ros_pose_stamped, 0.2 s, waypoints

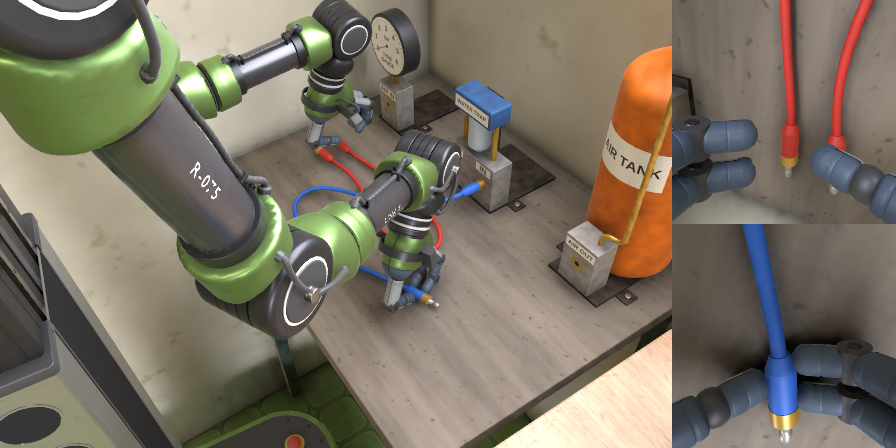R 394 -35 1, 9 -3 -100, 89 46 7, 12, tips 0 -16 128, 12 13 131, -12 13 131. L 440 299 72, 30 18 -94, -94 -10 -32, 28, tips 0 23 130, 12 -22 130, -12 -22 130. Base. Camera 111 -561 794, 22 66 -72, 91 -41 -11
right_pose: {position: {x: 0.3939, y: -0.0352, z: 0.0008}, orientation: {x: 0.521, y: 0.852, z: 0.011, w: 0.046}}
right_gripper: {position: 0.0119}
right_thumb: {thumb_x: 0.0000, thumb_y: -0.0163, thumb_z: 0.1283}
right_index: {index_x: 0.0115, index_y: 0.0126, index_z: 0.1314}
right_middle: {middle_x: -0.0115, middle_y: 0.0128, middle_z: 0.1314}
left_pose: {position: {x: 0.4400, y: 0.2992, z: 0.0719}, orientation: {x: -0.740, y: 0.648, z: -0.057, w: 0.169}}
left_gripper: {position: 0.0279}
left_thumb: {thumb_x: 0.0000, thumb_y: 0.0231, thumb_z: 0.1296}
left_index: {index_x: 0.0115, index_y: -0.0219, index_z: 0.1304}
left_middle: {middle_x: -0.0115, middle_y: -0.0219, middle_z: 0.1304}
base: {forward: 0.0000, left: 0.0000, turn_left: 0.000}

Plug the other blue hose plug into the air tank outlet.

right_pose: {position: {x: 0.3941, y: -0.0352, z: -0.0024}, orientation: {x: 0.521, y: 0.852, z: 0.013, w: 0.048}}
right_gripper: {position: 0.0000}
right_thumb: {thumb_x: 0.0000, thumb_y: -0.0038, thumb_z: 0.1198}
right_index: {index_x: 0.0115, index_y: 0.0023, index_z: 0.1243}
right_middle: {middle_x: -0.0115, middle_y: 0.0025, middle_z: 0.1243}
left_pose: {position: {x: 0.4402, y: 0.2991, z: 0.0717}, orientation: {x: -0.740, y: 0.648, z: -0.057, w: 0.169}}
left_gripper: {position: 0.0285}
left_thumb: {thumb_x: 0.0000, thumb_y: 0.0233, thumb_z: 0.1297}
left_index: {index_x: 0.0115, index_y: -0.0224, index_z: 0.1306}
left_middle: {middle_x: -0.0115, middle_y: -0.0224, middle_z: 0.1306}
base: {forward: -0.0002, left: 0.0000, turn_left: 0.000}
